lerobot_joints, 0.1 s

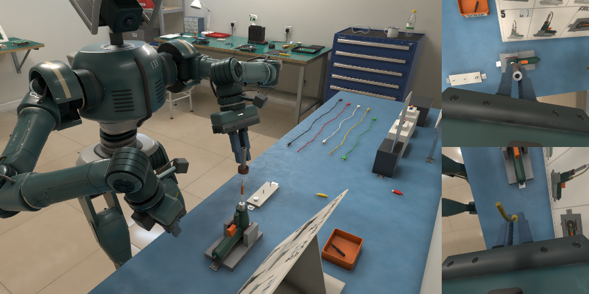R joints 64 43 -50 87 -89 98 -59, 508 -204 992, -5 41 -91, 99 13 1, 11. L joints 91 20 -76 97 -106 95 63, 504 28 1070, 34 -6 -94, -19 -98 0, 12. Torso joints 403. Base. Camera 954 -526 1477, -61 64 -47, 73 69 0
{"right_j1.pos": 64.2, "right_j2.pos": 43.2, "right_j3.pos": -49.6, "right_j4.pos": 86.6, "right_j5.pos": -89.1, "right_j6.pos": 97.6, "right_j7.pos": -59.2, "right_grip.pos": 10, "left_j1.pos": 91.4, "left_j2.pos": 20.5, "left_j3.pos": -76.1, "left_j4.pos": 96.7, "left_j5.pos": -105.5, "left_j6.pos": 95.4, "left_j7.pos": 62.7, "left_grip.pos": 11, "t1.pos": 403.0, "forward.pos": 0.0, "left.pos": 0.0, "turn_left.pos": 0.0}

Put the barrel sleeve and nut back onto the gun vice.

{"right_j1.pos": 64.2, "right_j2.pos": 43.2, "right_j3.pos": -49.6, "right_j4.pos": 86.7, "right_j5.pos": -89.1, "right_j6.pos": 97.6, "right_j7.pos": -59.2, "right_grip.pos": 0, "left_j1.pos": 91.0, "left_j2.pos": 20.7, "left_j3.pos": -76.3, "left_j4.pos": 97.1, "left_j5.pos": -105.9, "left_j6.pos": 95.0, "left_j7.pos": 62.9, "left_grip.pos": 0, "t1.pos": 403.1, "forward.pos": 0.0, "left.pos": 0.0, "turn_left.pos": 0.0}
